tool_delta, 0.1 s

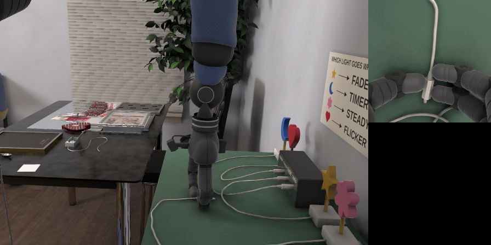R 53 400 758, -1 100 0, -9 0 100, 6, tips 0 -16 159, 15 12 161, -15 13 161. Camera 402, 1 26 96, 100 -3 0

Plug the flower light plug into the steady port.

R500500501500500500494t500506496i500494496m500494496
